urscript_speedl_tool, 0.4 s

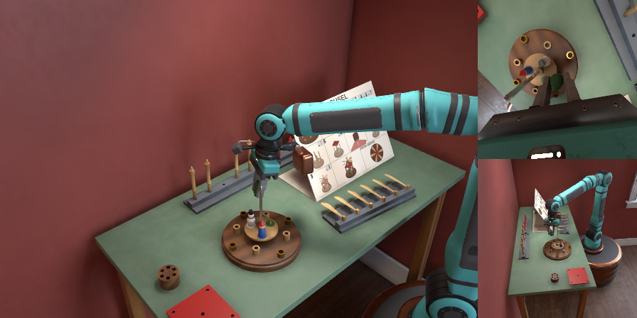R 26 805 1030, -20 98 -6, -30 0 95, 25. Camera 961, -2 56 83, 100 4 0

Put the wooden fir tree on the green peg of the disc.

speedl(in_tool([-0.045, -0.082, 0.117, -0.02, 0.01, 0.15]), a=5)
rq_move(255)
